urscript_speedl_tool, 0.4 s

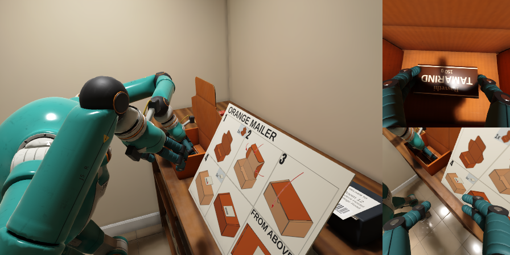R -84 277 509, 24 78 57, 92 1 -39, 60, tips 0 -39 146, 12 38 146, -12 38 146. L -33 454 879, 44 89 16, 29 3 -96, 111, tips 0 68 145, 12 -56 147, -12 -66 146. Base. Camera 1333, -3 37 93, 100 8 0

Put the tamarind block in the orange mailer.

speedl(in_tool([0.000, 0.000, 0.000, 0.00, 0.00, 0.00]), a=5) # right
rq_move(134) # right
set_thumb([0.000, 0.000, 0.000]) # right
set_index([0.000, 0.000, 0.000]) # right
set_middle([0.000, 0.000, 0.000]) # right
speedl(in_tool([0.000, 0.000, 0.000, 0.00, 0.00, 0.00]), a=5) # left
rq_move(0) # left
set_thumb([0.000, 0.024, -0.001]) # left
set_index([0.000, -0.034, 0.000]) # left
set_middle([0.000, -0.022, -0.001]) # left
set_base([0.000, 0.000, 0.000])
